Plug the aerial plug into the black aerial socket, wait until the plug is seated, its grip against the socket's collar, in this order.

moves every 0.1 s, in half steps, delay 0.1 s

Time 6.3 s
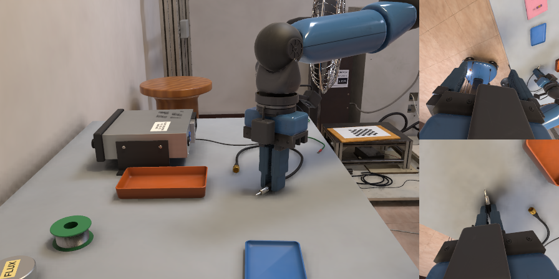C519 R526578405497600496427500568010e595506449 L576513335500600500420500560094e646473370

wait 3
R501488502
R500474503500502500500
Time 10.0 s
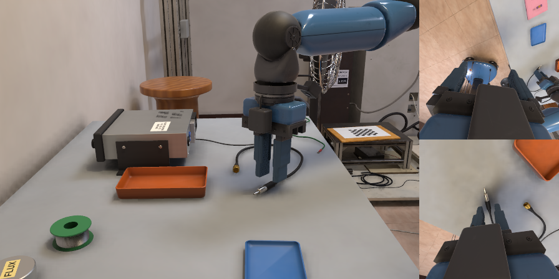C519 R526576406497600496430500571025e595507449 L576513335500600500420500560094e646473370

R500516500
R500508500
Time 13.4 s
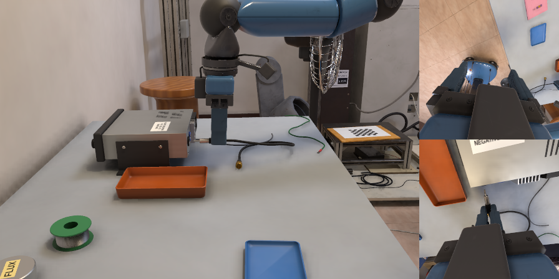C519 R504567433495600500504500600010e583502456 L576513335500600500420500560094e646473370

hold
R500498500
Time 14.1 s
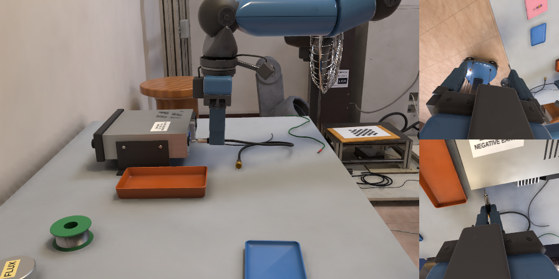C519 R503567433495600500505500600010e582501456 L576513335500600500420500560094e646473370

R491500501
R490498503
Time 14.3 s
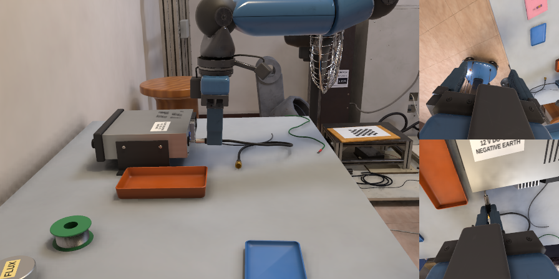C519 R502567433495600500505500600010e581500455 L576513335500600500420500560094e646473370

R490498503
R490498500
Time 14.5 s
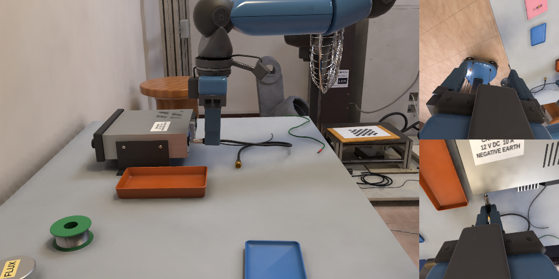C519 R500567433495600500505500600010e579500455 L576513335500600500420500560094e646473370

R490498500
R490498500
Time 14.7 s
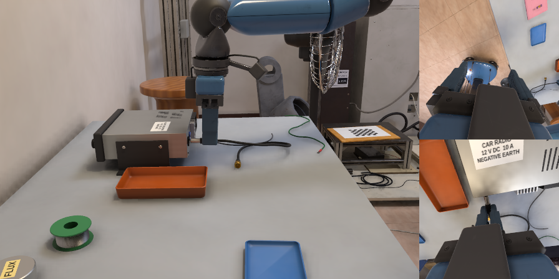C519 R499567433495600500505500600010e578499455 L576513335500600500420500560094e646473370

R488498501
R486500501
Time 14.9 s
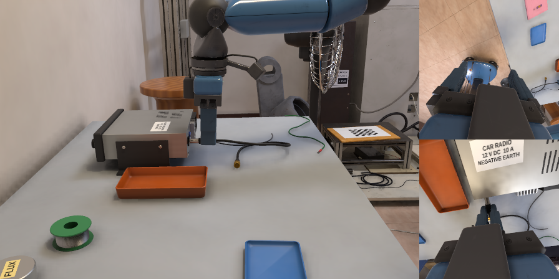C519 R499567433496600500505500600010e577498455 L577513335500600500420500560094e646473370

hold
hold
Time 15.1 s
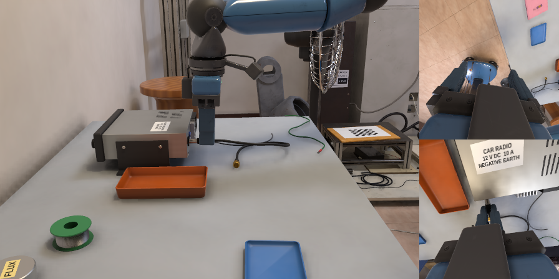C519 R498567433495600500505500600010e577498455 L577513335500600500420500560094e646473370

hold
hold
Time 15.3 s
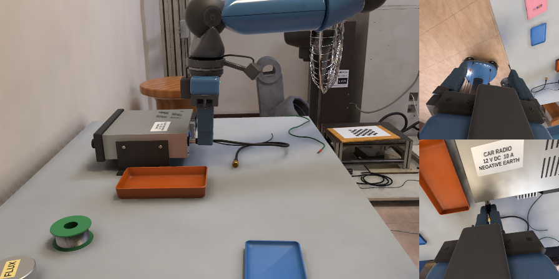C519 R498567433495600500505500600010e577498455 L577513335500600500420500560094e646473370

hold
hold
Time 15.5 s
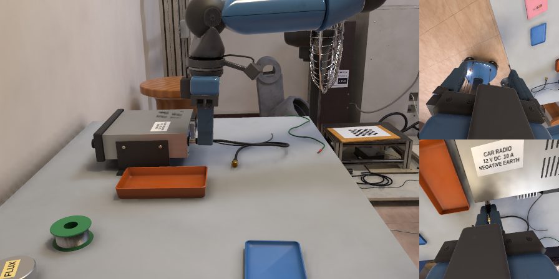C519 R498567433495600500505500600010e576498455 L577513335500600500420500560094e646473370

hold
R490498500
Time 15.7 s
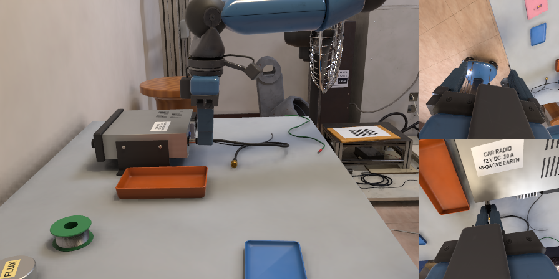C519 R498567433495600500505500600010e576498455 L577513335500600500420500560094e646473370

R486498501
R481500501
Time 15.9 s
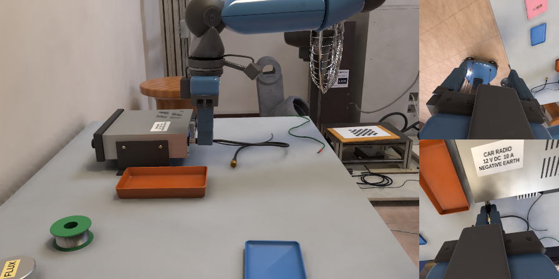C519 R497567433496600500505500600010e575497455 L577513335500600500420500560094e646473370

R478500501
R476498500
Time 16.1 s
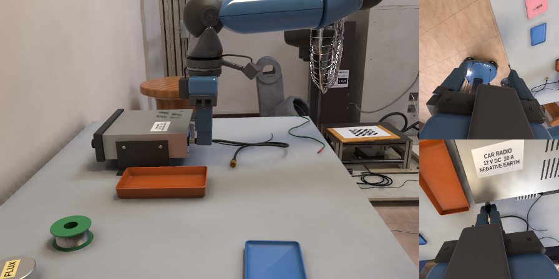C519 R497567433497600500505500600010e574496454 L577513335500600500420500560094e646473370

R473498500
R473498500
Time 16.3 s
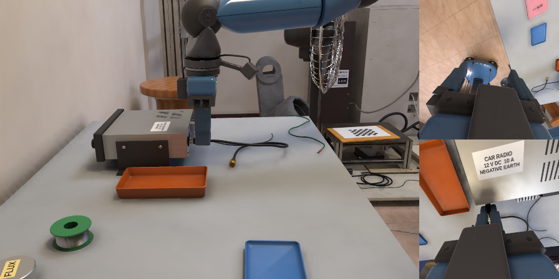C519 R496567433497600500505500600010e573495454 L577513335500600500420500560094e646473370

R476498500
R481498501
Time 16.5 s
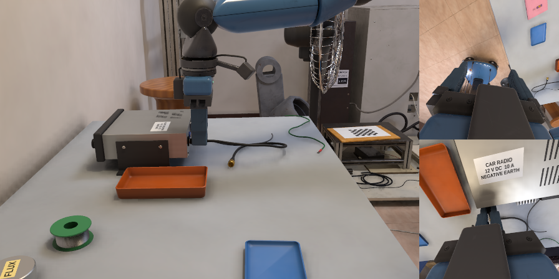C519 R495567433497600500505500600010e571494454 L577513335500600500420500560094e646473370

hold
R480498500
